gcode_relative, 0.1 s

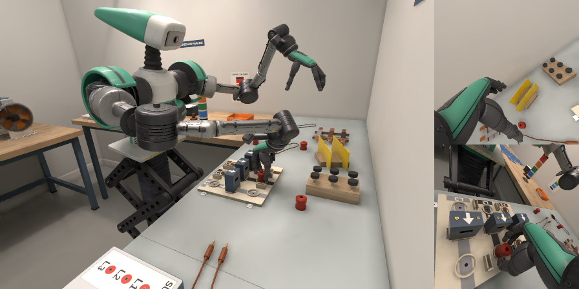R 495 -15 840, 0 0 -100, -71 70 0, 38, tips 15 20 124, 24 73 125, 6 73 125, -10 41 60, -22 41 54. L 565 249 1087, 0 0 -100, -100 0 0, 96, tips 15 12 123, 21 -106 124, 4 -106 125, -13 -107 122, -28 -104 102. Base. Camera 718 -676 1216, -47 81 -36, 87 49 -6

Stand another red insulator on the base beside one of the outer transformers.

T1 G91 G1 X0.2 Y0.0 Z6.5 A0.0 B0.0 C0.0 S39.0
